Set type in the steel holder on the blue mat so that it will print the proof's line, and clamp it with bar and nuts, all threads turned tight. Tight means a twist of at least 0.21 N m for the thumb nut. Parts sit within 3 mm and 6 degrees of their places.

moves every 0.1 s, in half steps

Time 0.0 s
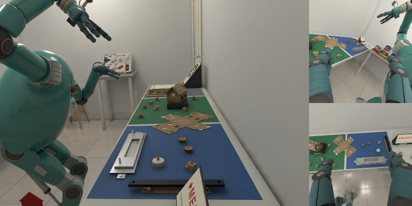C515 R455489459568573491489498401126t500425646i512574647m488574647e390489408 L427536574543507410418461457126t500575645i512426647m488426647e358589644

hold
B500499499
B501495498
B503491496
B504486494
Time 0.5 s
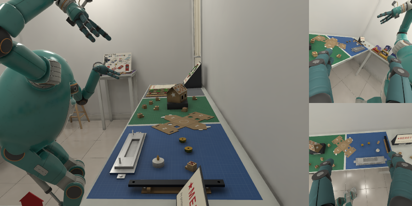C515 R455489457568573491489498401126t500425646i512574647m488574647e390489406 L428536572543507410418461458126t500575645i512426647m488426647e360589642

B505481492
B506477490
B507474488
B507471487
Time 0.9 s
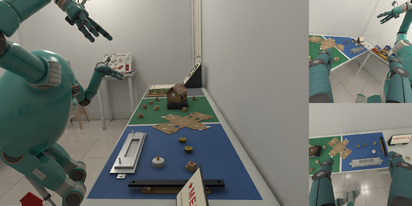C515 R458489446567573489486498401126t500425646i512574647m488574647e392489397 L434536562540507409417461460126t500575645i512426647m488426647e368589633

B508468486
B509465485
B509464484
B509463484
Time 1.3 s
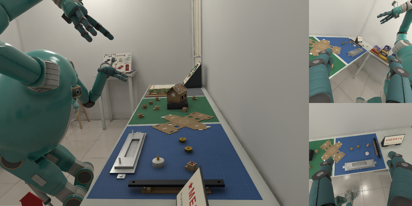C515 R462489430567573486482498402126t500425646i512574647m488574647e393489382 L442536547537507407416461464126t500575645i512426647m488426647e380589619

B510462484
B510462483
B510462483
B509463484
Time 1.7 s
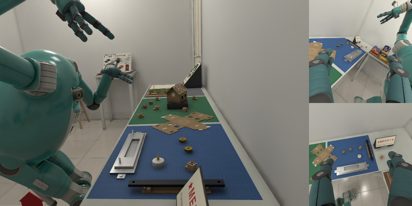C515 R465489408566573483477498403126t500425646i512574647m488574647e394489365 L452536525531507405414461468126t500575645i512426647m488426647e393589603

B508466485
B508468486
B508471487
B507474489
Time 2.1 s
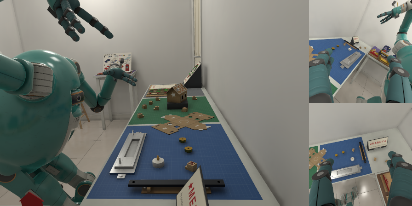C515 R467489390565573480472498404126t500425646i512574647m488574647e394489351 L459536508527507404412461472126t500575645i512426647m488426647e403589589

B506478490
B505482492
B503486494
B502491496
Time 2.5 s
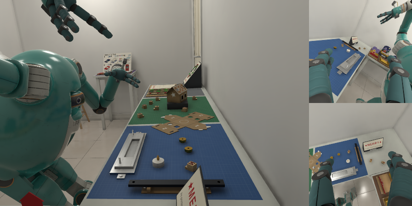C515 R468489381565573479470498405126t500425646i512574647m488574647e394489343 L462536499525508403412461474126t500575645i512426647m488426647e409589580

hold
hold
hold
hold
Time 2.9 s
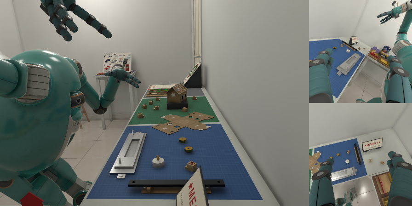C515 R468489380565573478470498405126t500425646i512574647m488574647e394489342 L463536498525507403412461475126t500575645i512426647m488426647e409589579

hold
hold
hold
R510510494t500501500i500499500m500499500 L503504514512498502500t500498500i500502500m500502500
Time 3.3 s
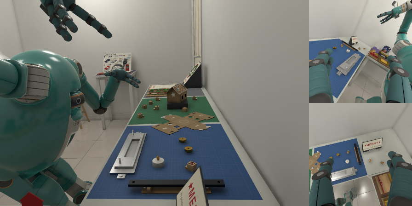C515 R468489379565573478470498405126t500425646i512574647m488574647e394489342 L463536497525507403412461475126t500575645i512426647m488426647e409589579

R521522483t500510500i500490500m500490500 L510510528526496505500t500490500i500510500m500510500
R537536470499502503500t500512500i500488500m500488500 L513514542546494507500t500488500i500512500m500512500
R550548460498502505500t500511499i500489499m500489499 L516516550562490509500t500489500i500511500m500511500
R562560451498502505500t500508499i500490499m500490499 L519518557577486509500t500492500i500511500m500511500
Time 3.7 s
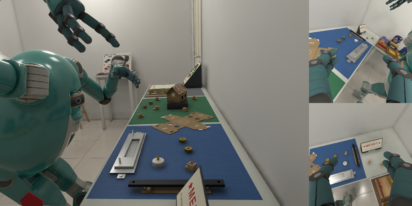C515 R474495375563574477469497405110t500436646i512563647m488563647e391490342 L465539504527532409414465462110t500564646i512437647m488437647e416573593

R569568446498504505500t500506500i500489500m500489500 L520520559584482509500t500494500i500511500m500511500
R572570444496504506500t500506500i500488500m500488500 L521520561586480508500t500495500i500511500m500511500
R572570444494504507500t500506500i500488500m500488500 L525524565585478506500t500494500i500511500m500511500e560348519
R574570444494504507500t500507500i500488500m500488500 L529532577583474502500t500493500i500511500m500511500e552382500
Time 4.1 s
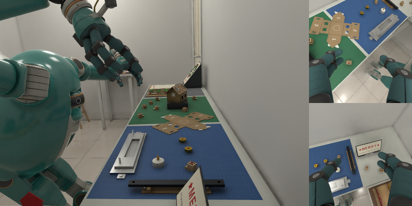C515 R490511361558577473467492406086t500445646i512548647m488548647e394490342 L470545520533583456424495435087t500556646i512452647m488452647e429538604

R574570444496506506500t500508500i500488500m500488500 L531536587575472499500t500492500i500511500m500511500e536412492
R574570444495506504500t500509500i500488500m500488500 L531540596558474493500t500491500i500512500m500512500e487432512
R570568445495504504500t500509500i500488500m500488500 L531542602537478489500t500491500i500512500m500512500e441456531
R563560453495502504500t500509500i500488500m500488500 L529544603516482491500t500491500i500512500m500512500e408470540
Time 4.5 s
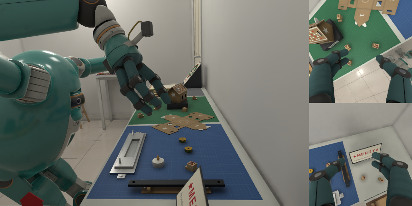C515 R505527349553578469464488408061t500455646i512533647m488533647e405491341 L477554542540592502438528426063t500545646i512465647m488465647e427523607

R552550459497502503500t500509500i500495500m500495500e528506495 L531544602502486495500t500491500i500511500m500511500e389462539
R539538469498502501500t500512500i500495500m500495500e532510498 L534542603493488503500t500489500i500506500m500506500
R528526478t500512500 L537542606487490512500t500488500i500504500m500504500
R516512491t500502500 L539542605487490527500i500501500m500501500
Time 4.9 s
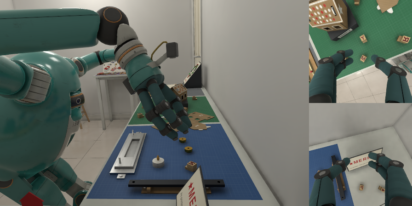C515 R514536342552579467463486408041t500468646i512526647m488526647e412493340 L484564565537593503445524420040t500533646i512475647m488475647e407514613

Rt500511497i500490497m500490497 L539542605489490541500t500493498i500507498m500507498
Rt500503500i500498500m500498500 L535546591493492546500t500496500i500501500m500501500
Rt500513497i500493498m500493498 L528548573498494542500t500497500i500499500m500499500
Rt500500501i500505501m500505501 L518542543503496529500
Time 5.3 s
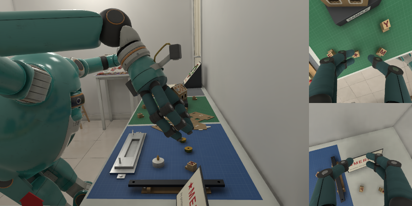C515 R515536342552579467463485408030t500474645i512521646m488521646e412493340 L490572583511599498446504416031t500526645i512478646m488478646e416525611

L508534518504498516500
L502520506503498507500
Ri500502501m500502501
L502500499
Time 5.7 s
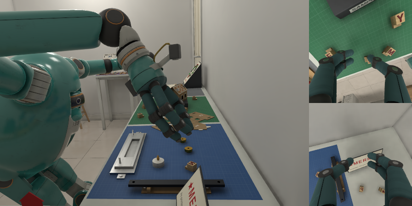C515 R515536342552579467463486408033t500475645i512525646m488525646e412493340 L491578588499600499448499415032t500525646i512476647m488476647e421529609

hold
hold
L488500492500502500500
L474500485500504500500
